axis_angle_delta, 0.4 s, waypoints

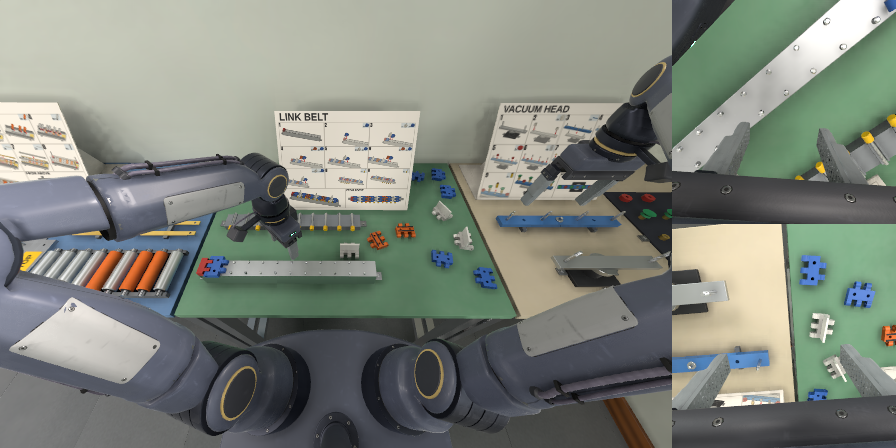R 382 -474 234, 0 0 -100, 0 100 0, 110. L 348 130 99, -1 1 -100, 71 71 0, 67. Base. Head 0 53. Camera 46 -1 591, 60 0 -80, 0 -100 0

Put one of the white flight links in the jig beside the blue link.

right position: 0.0 0.0 0.0; rotation: 0.63 -0.77 -0.03 0.1
left position: 2.5 -11.2 -0.3; rotation: -0.01 -0.01 1.00 29.1
base: 0.0 0.0 0.0
head: 0.2 -0.1
